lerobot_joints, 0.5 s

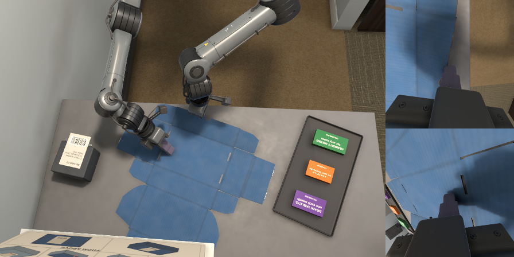R joints 74 5 -30 17 -73 -26 103, 722 -79 816, 22 54 -81, -29 -76 -58, 0. L joints 105 -2 -119 62 -71 27 52, 575 13 839, -2 1 -100, -97 22 2, 0. Torso joints 275. Base. Camera 1014 113 1903, -33 -11 -94, -16 99 -6
{"right_j1.pos": 74.4, "right_j2.pos": 5.1, "right_j3.pos": -30.3, "right_j4.pos": 17.5, "right_j5.pos": -72.8, "right_j6.pos": -25.6, "right_j7.pos": 102.5, "right_grip.pos": 0, "left_j1.pos": 104.8, "left_j2.pos": -1.8, "left_j3.pos": -118.9, "left_j4.pos": 62.4, "left_j5.pos": -71.1, "left_j6.pos": 27.2, "left_j7.pos": 51.9, "left_grip.pos": 0, "t1.pos": 275.0, "forward.pos": 0.0, "left.pos": 0.0, "turn_left.pos": 0.0}

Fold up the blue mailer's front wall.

{"right_j1.pos": 73.5, "right_j2.pos": 4.8, "right_j3.pos": -30.6, "right_j4.pos": 17.5, "right_j5.pos": -72.9, "right_j6.pos": -25.9, "right_j7.pos": 102.6, "right_grip.pos": 0, "left_j1.pos": 105.2, "left_j2.pos": -2.3, "left_j3.pos": -119.0, "left_j4.pos": 61.1, "left_j5.pos": -71.0, "left_j6.pos": 27.6, "left_j7.pos": 51.4, "left_grip.pos": 0, "t1.pos": 274.2, "forward.pos": 0.1, "left.pos": 0.1, "turn_left.pos": 0.0}
